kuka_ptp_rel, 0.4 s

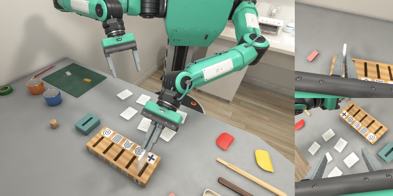R joints 113 80 -105 124 -92 61 -153, 539 -342 230, 49 28 -83, 37 -93 -9, 80. L joints 81 -14 -88 47 49 -43 43, 790 -270 137, 66 -44 -61, -55 -84 0, 6. Torso joints 548. Camera 1078 -298 566, -76 5 -65, 3 100 5

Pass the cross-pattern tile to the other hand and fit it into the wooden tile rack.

R: PTP_REL {A1 -0.01, A2 0.02, A3 0.00, A4 -0.03, A5 0.02, A6 -0.01, A7 -0.05}
L: PTP_REL {A1 -0.93, A2 -0.33, A3 -0.16, A4 -0.83, A5 -0.69, A6 0.77, A7 -0.01}
L: GRIP(0.0)
